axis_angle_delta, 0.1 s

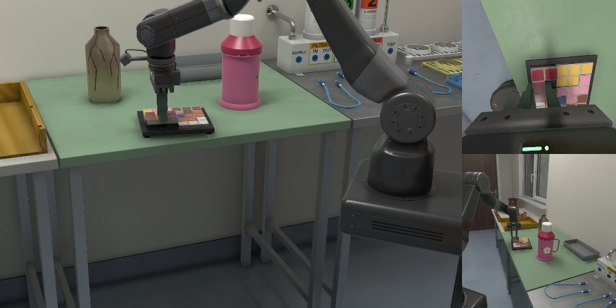R 661 -10 55, 0 0 -100, 53 -85 0, 25. Base. Camera -55 1511 680, 30 -87 -40, -94 -34 2

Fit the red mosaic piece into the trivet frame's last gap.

position: 0.0 0.0 -0.3; gripper: 1.3
base: 0.0 0.0 0.0
